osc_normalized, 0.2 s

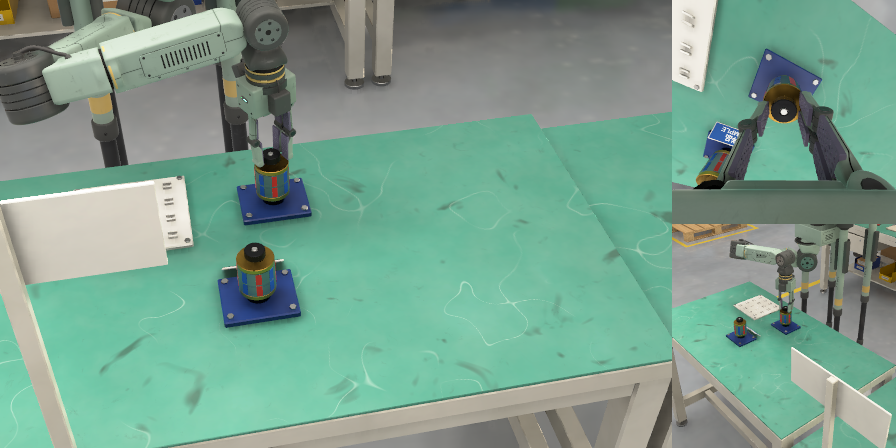R 509 156 119, 0 0 -100, -43 90 0, 38. Base. Camera 1780 -7 1088, -73 16 -67, 22 98 0

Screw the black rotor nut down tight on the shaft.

[0.004, 0.000, -0.001, 0.000, -0.001, 0.196, 0.36, 0.000, 0.000, 0.000]
